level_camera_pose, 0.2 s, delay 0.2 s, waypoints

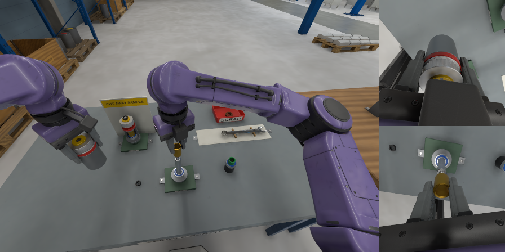R -38 370 275, 0 100 0, 88 0 47, 25. L -282 346 244, 0 100 0, 51 0 86, 55. Base. Head -7 46. Camera 593, 0 72 70, 100 0 0
R490592319500600500588500547025 L429587311500600500551500586055 B500500500 E500500

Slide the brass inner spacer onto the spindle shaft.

R491600318500600500588500547000 L429586311500600500551500586045 E499499
